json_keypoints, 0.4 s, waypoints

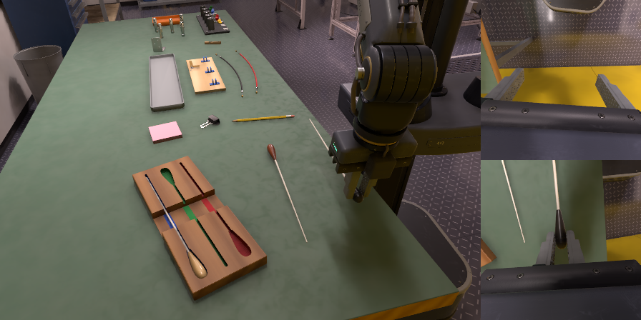R 413 -398 936, -17 0 -99, -1 100 0, 17. L 371 -68 1055, 0 0 -100, 0 100 0, 110. Camera 835 -624 1330, -81 6 -59, 11 99 -5
{"right": {"points": [433.8, -397.4, 1053.9, 413.4, -416.0, 935.7, 413.2, -379.4, 935.7]}, "left": {"points": [371.3, -68.4, 1174.9, 371.0, -3.2, 1055.0, 371.0, -133.2, 1054.8]}}

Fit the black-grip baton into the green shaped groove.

{"right": {"points": [399.8, -464.9, 1062.5, 373.5, -469.7, 944.5, 387.4, -442.2, 944.3]}, "left": {"points": [371.4, -68.6, 1174.8, 371.3, -3.4, 1054.8, 371.3, -133.4, 1054.7]}}
